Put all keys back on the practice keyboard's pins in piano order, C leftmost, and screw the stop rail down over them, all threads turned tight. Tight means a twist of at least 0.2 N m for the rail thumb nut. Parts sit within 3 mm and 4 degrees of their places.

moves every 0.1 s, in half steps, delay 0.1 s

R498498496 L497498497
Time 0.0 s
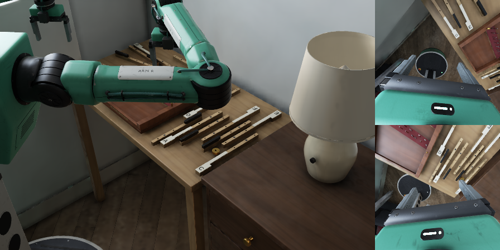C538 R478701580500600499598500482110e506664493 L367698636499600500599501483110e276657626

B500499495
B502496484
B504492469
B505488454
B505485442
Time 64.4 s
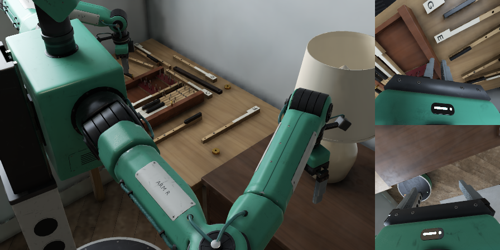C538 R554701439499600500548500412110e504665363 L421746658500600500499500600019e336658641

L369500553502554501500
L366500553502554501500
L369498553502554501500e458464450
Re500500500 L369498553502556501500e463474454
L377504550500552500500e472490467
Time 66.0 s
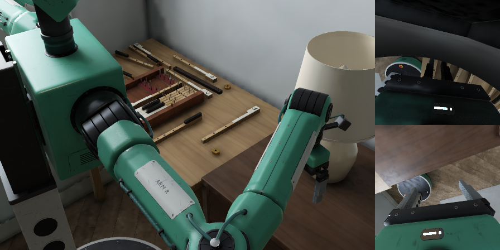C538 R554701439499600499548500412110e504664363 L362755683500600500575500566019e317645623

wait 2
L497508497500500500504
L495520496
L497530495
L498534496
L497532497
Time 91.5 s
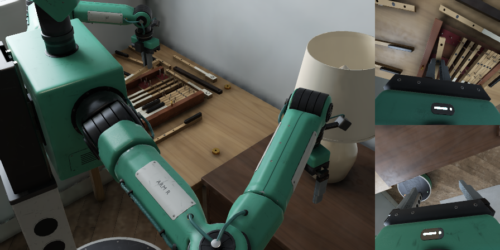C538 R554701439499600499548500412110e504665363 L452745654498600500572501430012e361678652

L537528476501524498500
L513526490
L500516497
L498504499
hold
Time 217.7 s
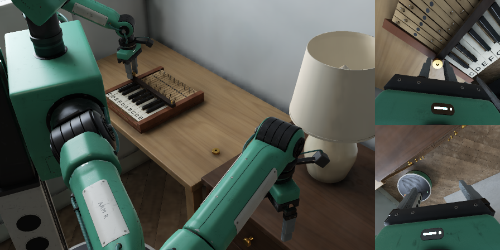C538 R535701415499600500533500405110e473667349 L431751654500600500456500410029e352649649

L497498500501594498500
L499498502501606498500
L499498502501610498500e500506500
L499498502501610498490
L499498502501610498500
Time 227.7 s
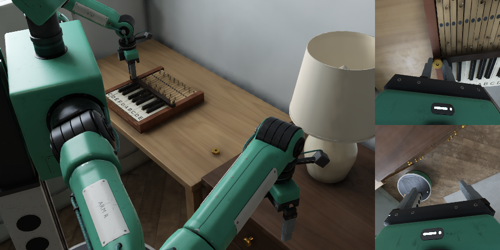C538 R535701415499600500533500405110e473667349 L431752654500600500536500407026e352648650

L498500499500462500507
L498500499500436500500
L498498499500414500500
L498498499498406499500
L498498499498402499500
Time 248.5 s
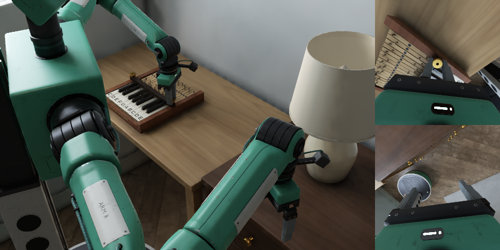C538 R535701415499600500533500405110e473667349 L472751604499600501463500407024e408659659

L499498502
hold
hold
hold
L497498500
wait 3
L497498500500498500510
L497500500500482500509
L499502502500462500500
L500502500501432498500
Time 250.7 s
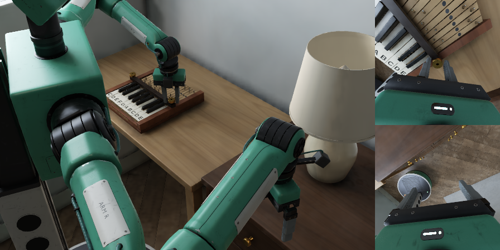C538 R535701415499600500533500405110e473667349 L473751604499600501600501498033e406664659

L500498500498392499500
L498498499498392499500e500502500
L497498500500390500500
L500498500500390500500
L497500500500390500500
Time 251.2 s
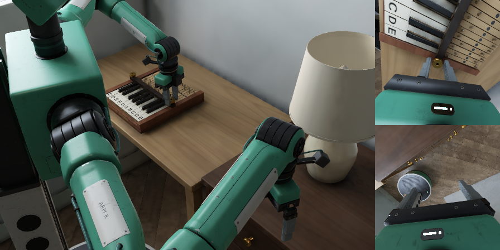C538 R535701415499600500533500405110e473667349 L473751604500600501554500584033e405665659

L497500500501392498500e500504500
L497498500501390498500
L498498499500390500500
L498500499500390500500
L500500500500390500500e503506500
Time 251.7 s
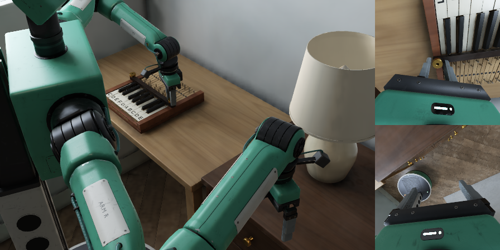C538 R535701415499600500533500405110e473666349 L473751603500600501446499584033e404668659

L497500500500392500500
L497498500500392500500e500504500
L497498500500392500500
L499498502500390500500
L497500500500396500500e500504500
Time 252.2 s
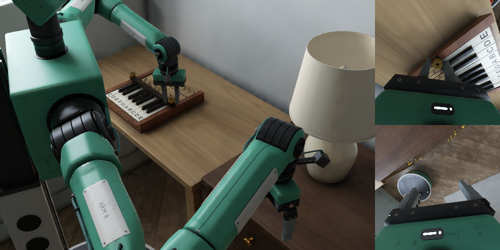C538 R535701415499600500533500405110e473667349 L473751604499600501400499508033e404669659

L497500500500436500500
L498498499500478500500
hold
hold
L499498502501516498485
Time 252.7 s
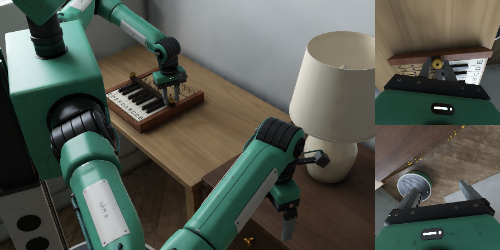C538 R535701415499600500533500405110e473667349 L472751604499600501408500460033e404670659

L499498502501538498500
L497500500500568500500
L498500499500594500500e504492501
L498500499500608500500
L500500500500610500493
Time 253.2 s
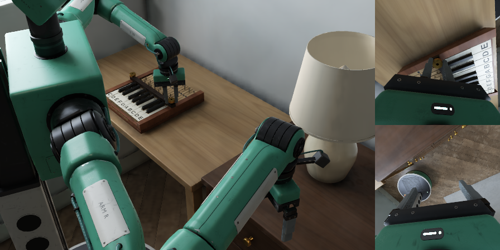C538 R535701415499600500533500405110e473666349 L472751604500600501401500516025e404669659

L498500499500610500504e504492501
L498500499500610500500
L498498499500608500500
L498498499500608500500
L498498499500610500500e508490499
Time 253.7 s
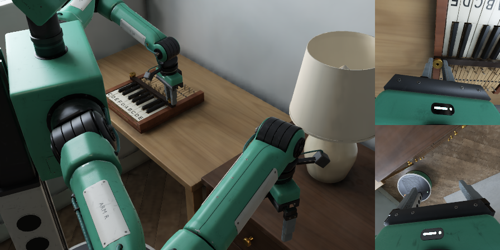C538 R535701415499600500533500405110e473667349 L472751604500600501454499589025e404667659

L500498500500610500500
L500498500502608501500
L500498500502610501500e507494501
L500498500500610500500
L498498499500610500500e508490499
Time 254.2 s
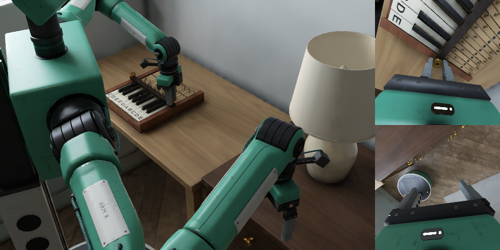C538 R535701415499600500533500405110e473667349 L472751604500600501560499580025e405665659

L498498499500610500500
L498498499500610500500
L498498499500608500500e507492501
L498498499500608500500
L498498499500610500500
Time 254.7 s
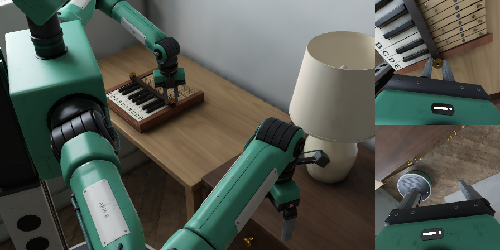C538 R535701415499600500533500405110e473667349 L472751604500600501600500500025e406663659

L497498500500610500500e508492496
L497498500500610500500
L497498500502610501500
L500498500502608501500
L500498500502608501500e511486499
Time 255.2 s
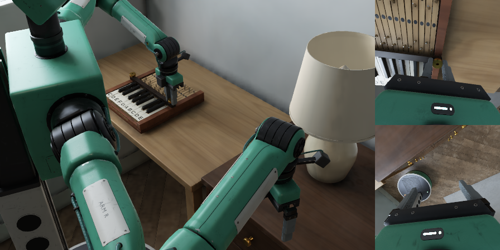C538 R535701415499600500533500405110e473666349 L472751604500600501543501410025e407662659

L498498499500608500500
L497498500500602500500
L497498500500566500500
hold
hold
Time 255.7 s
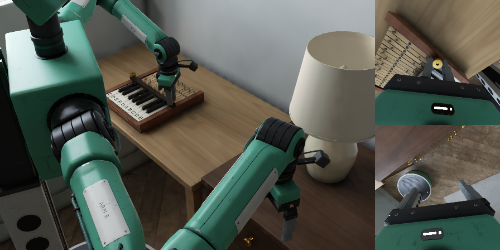C538 R535701415499600500533500405110e473667349 L472751604500600501466501406025e407660659

hold
L500498500500484500510
L500500500500462500509
L497500500500432500500e503500500
L497500500500406500500
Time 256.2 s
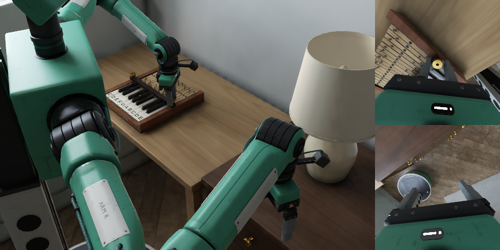C538 R535701415499600500533500405110e473666349 L473751604500600501484501401034e408660659

L497498500500392500500
L497500500500390500500
L497498500500390500500e498506499
L497500500500390500500
L500498500501390498500
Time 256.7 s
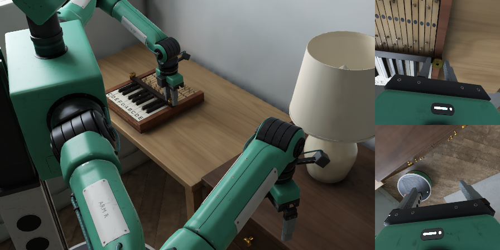C538 R535701415499600500533500405110e473667349 L472751604499600501568501427034e407662659

L498498499500390500500e502504501
L497498500498390499500
L499498502500392497500
L497500500500390500500e500506500
L498500499500390500500
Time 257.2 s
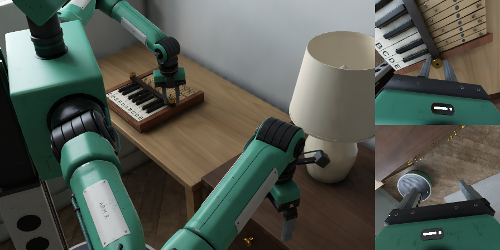C538 R535701415499600500533500405110e473667349 L473751604500600501598500520034e406664659

L500500500500392500500
L497500500500392500500e500506500
L497498500501390498500
L498498499501390498500
L498498499500390500500e499504502
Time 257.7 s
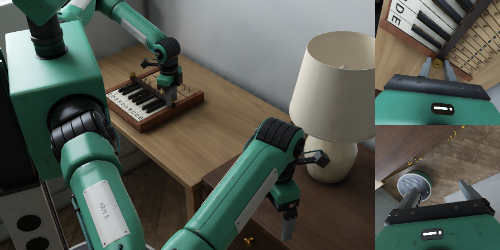C538 R535701415499600500533500405110e473667349 L473751604500600501524499597034e405667659

L499498502500390500500
L500498500500390500500
L497500500500392500500
L497500500501390498500e500504500
L497500500501390498500
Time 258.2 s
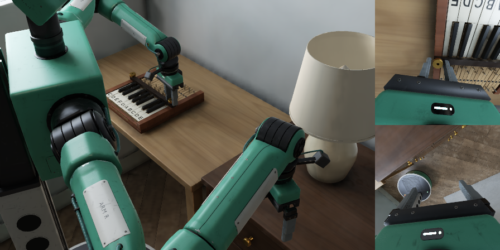C538 R535701415499600500533500405110e473667349 L473751604499600501429499570034e404668659

L498498499500390500500
L497498500500390500500e499502502
L497498500500390500500
L498498499500398500500
L498500499500436500500
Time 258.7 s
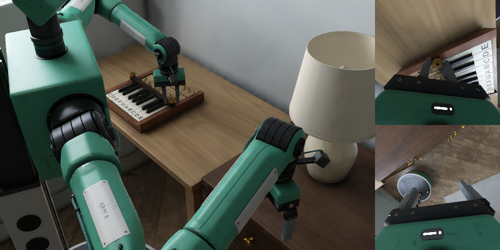C538 R535701415499600500533500405110e473667349 L473751604500600501401500485034e404669659

hold
hold
hold
L499498502500516500485
L499498502500538500500
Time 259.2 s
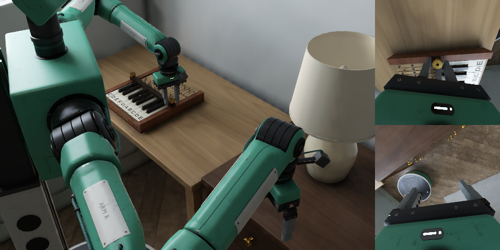C538 R535701415499600500533500405110e473667349 L473751603499600501409500459034e404670659

L497500500500568500500e504490501
L499500502500594500500
L499500502500608500500
L499498502500610500493
L499498502500610500504e506492499
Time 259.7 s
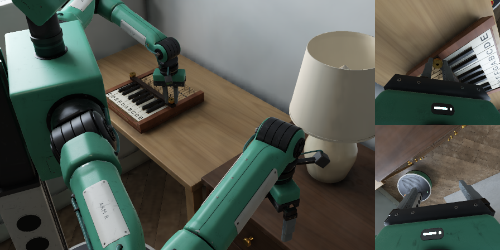C538 R535701415499600500533500405110e473667349 L472751604499600501403499524025e404669659

L500498500500610500500
L500498500500610500500
L500498500500610500500e504492501
L500498500500610500500
L500498500500610500500
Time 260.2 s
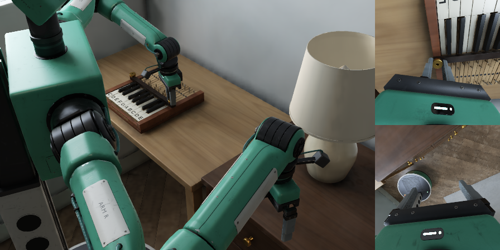C538 R535701415499600500533500405110e473667349 L472751604500600501472499596024e405667659

L500498500500610500500e508490499
L500498500500610500500
L500498500500610500500
L500498500500610500500
L498498499500610500500e508490499
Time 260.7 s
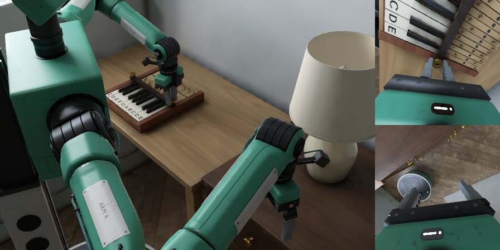C538 R535701415499600500533500405110e473667349 L472751604500600501567499574024e405665659

L498498499500610500500
L498498499500612500500
L498498499500610500500e510492500
L498498499502610501500
L498498499502610501500
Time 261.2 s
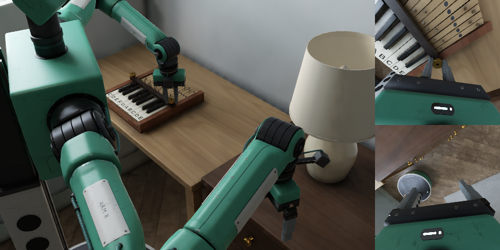C538 R535701415499600500533500405110e473667349 L473751604500600501595500470024e407663659

L498498499500608500500e503492500
L498498499500610500500
L497498500500610500500
L497498500500610500500e507490498
L497498500502608501500
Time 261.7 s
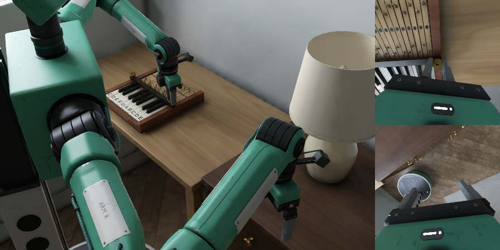C538 R535701415499600500533500405110e473667349 L473752604500600501524501403024e407661659

L497498500502604501500
L497498500500564500500
L497498500500522500500
hold
hold
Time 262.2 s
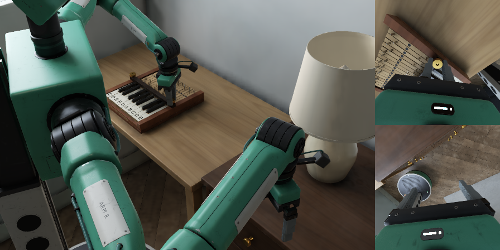C538 R535701415499600500533500405110e473667349 L473752604500600501465501406024e408660659

L497498500500484500510
L497500500500462500509
L497500500500432500500e503500500
L499500502500404500500
L500498500500392500500
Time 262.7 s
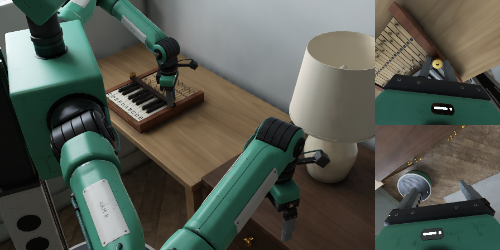C538 R535701415499600500533500405110e473667349 L472752604500600501492501400033e407660659

L498498499500392500500e499506502
L497498500500390500500
L497500500500390500500
L497500500500390500500e500506500
L500498500501390498500
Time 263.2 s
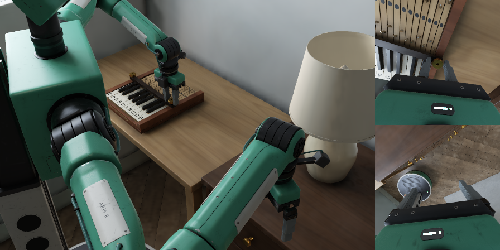C538 R535701415499600500533500405110e473667349 L472752604499600501587501450033e407663659

L498498499501390498500
L497500500498392499500e497506500
L497500500498390499500
L499498502500390500500
L498498499500390500500
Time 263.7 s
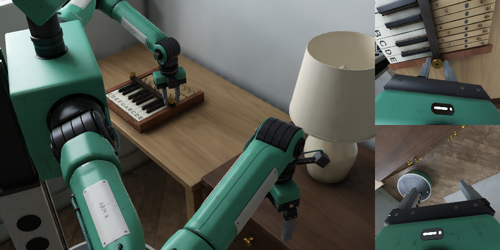C538 R535701415499600500533500405110e473667349 L473752604500600501592500539033e406664659

L498498499501390498500e500506500
L497498500501390498500
L497500500500392500500e499502502
L497500500500390500500
L500498500501390498500
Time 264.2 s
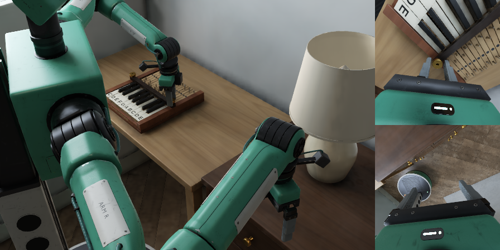C538 R535701415499600500533500405110e473667349 L472752604499600501514499599033e405666659

L500498500501390498500e500506500
L497500500500390500500
L498498499498390499500
L497500500500392500500e500506500
L499498502500392500500
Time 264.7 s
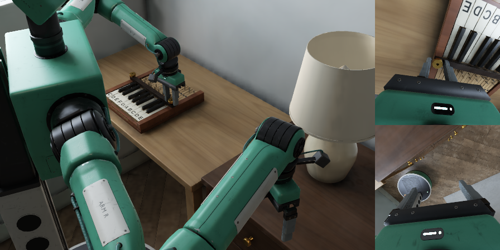C538 R535701415499600500533500405110e473666349 L472752604500600501422499563033e404669659

L498500499500390500500
L497500500500390500500e499502502
L497498500500398500500
L498498499500436500500
L498498499
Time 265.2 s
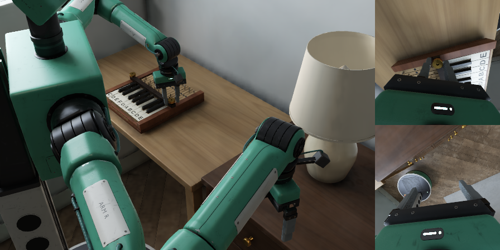C538 R535701415499600500533500405110e473667349 L472752604499600501408500462033e404670659

hold
hold
L499500502500516500485
L497500500500538500500
L500498500500568500500
